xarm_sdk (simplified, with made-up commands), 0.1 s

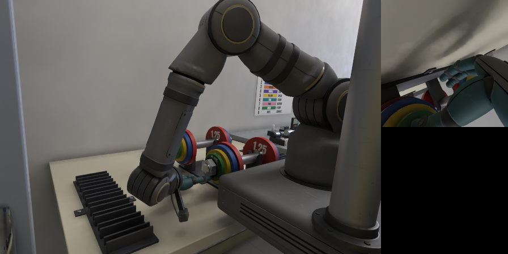R 295 146 57, 1 -100 0, 88 0 -47, 65, tips 20 -2 104, 20 74 105, 5 75 105. Base. Camera -157 498 301, 80 -57 -18, -57 -82 4
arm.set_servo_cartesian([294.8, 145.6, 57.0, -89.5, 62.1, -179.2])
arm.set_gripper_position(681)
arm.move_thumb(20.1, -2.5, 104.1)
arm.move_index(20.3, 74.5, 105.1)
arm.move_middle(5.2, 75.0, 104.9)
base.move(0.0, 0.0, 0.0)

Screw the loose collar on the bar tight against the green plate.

arm.set_servo_cartesian([314.1, 145.2, 68.5, -90.0, 62.0, -179.4])
arm.set_gripper_position(589)
arm.move_thumb(16.1, 6.8, 104.6)
arm.move_index(20.3, 74.5, 105.0)
arm.move_middle(5.2, 75.1, 104.9)
base.move(0.1, 0.0, 0.0)
